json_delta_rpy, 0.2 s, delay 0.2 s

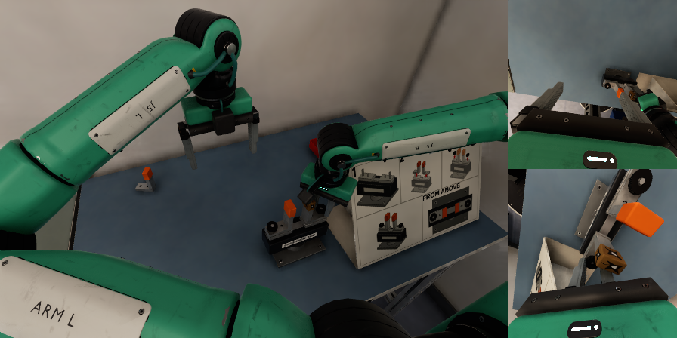R 457 236 124, 7 -2 -100, 40 92 1, 24. L 410 456 317, 0 -1 -100, 50 -87 1, 110. Base. Camera 40 334 648, 71 12 -70, 15 -99 -2

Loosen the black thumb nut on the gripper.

{"right": {"grip": 0.00}}
